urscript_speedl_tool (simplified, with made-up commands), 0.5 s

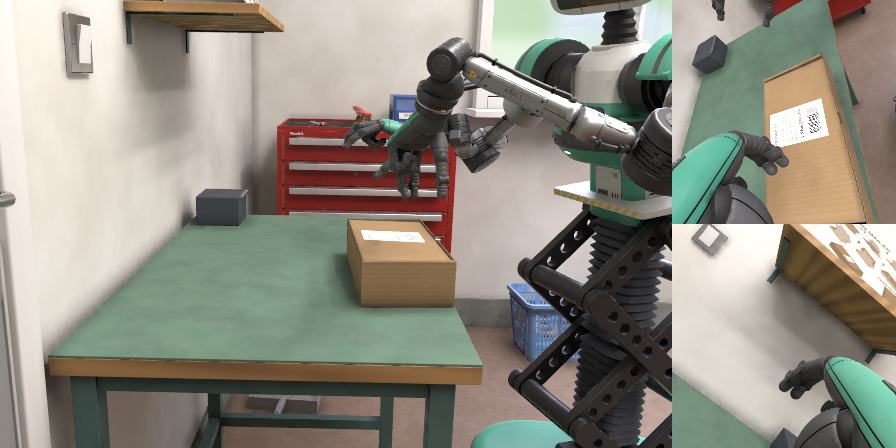R 64 173 1401, -71 70 -3, -70 -71 -5, 80, tips 15 -1 124, 23 94 126, 7 94 125, -10 41 66, -21 39 59. L 150 181 1042, 7 98 -16, 42 -17 -89, 80, tips 15 0 124, 24 -94 125, 6 -94 125, -10 -40 66, -21 -39 60. Base. Camera 1152, 0 22 97, 100 -2 0

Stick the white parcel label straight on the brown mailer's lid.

halt
